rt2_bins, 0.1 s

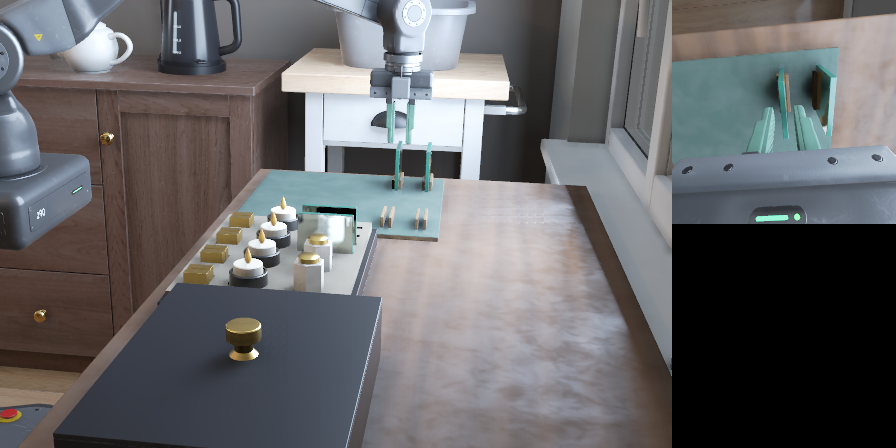R 683 323 100, 0 0 -100, 100 1 0, 21. Base. Camera 800 -1253 464, -14 94 -32, 99 15 1

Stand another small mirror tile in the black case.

0 128 128 121 128 128 128 205 128 128 128
